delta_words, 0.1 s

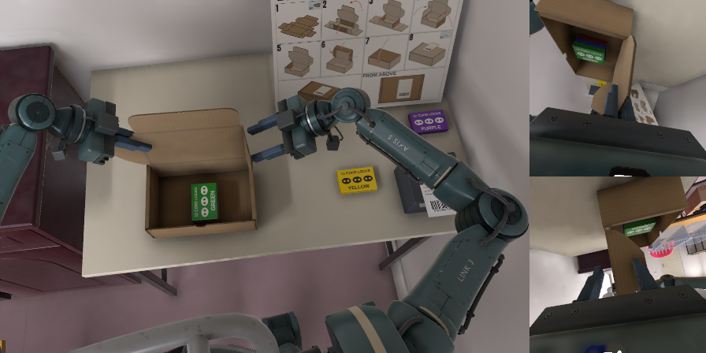R -27 771 394, -84 53 -10, 12 1 -99, 52. L -251 758 387, 70 71 8, -10 0 99, 3. Base. Camera 1709, -1 92 38, 100 1 0

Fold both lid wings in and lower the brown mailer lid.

R left 25 tipaway 0 close 4 L down 6 away 1 ccw 1 close 3 B500500500
